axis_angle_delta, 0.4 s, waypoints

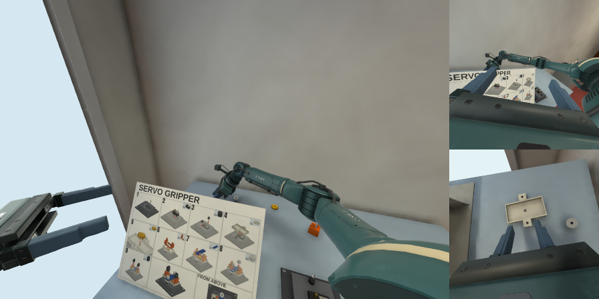R 645 -275 868, 38 49 -79, 79 -61 0, 42. L 400 49 1164, 9 -99 -7, -99 -9 12, 110. Base. Camera 111 -44 1360, 81 -44 -39, -48 -88 0

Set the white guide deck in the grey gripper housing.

right position: 1.6 1.2 -5.1; rotation: -0.59 -0.74 -0.32 0.3
left position: 0.0 0.0 0.0
base: 0.0 0.0 0.0
